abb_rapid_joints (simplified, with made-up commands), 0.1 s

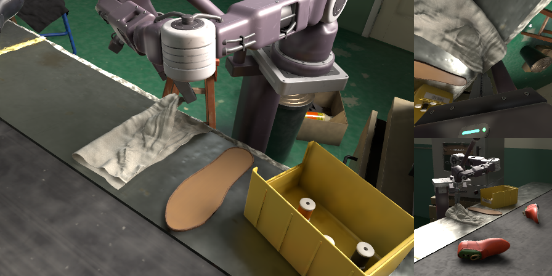R joints 56 90 -80 111 66 91 -70, 47 -210 873, 4 49 -87, -100 9 0, 2. Camera 756 -446 1380, -71 29 -64, 29 95 11
MoveAbsJ [55.9,90.4,-80.3,110.7,65.9,90.9,-69.9], v10, fine, tool0;
g_MoveTo 2.2;

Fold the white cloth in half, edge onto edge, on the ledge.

MoveAbsJ [53.7,92.9,-77.8,114.4,69.3,89.2,-71.4], v200, fine, tool0;
g_MoveTo 1.2;
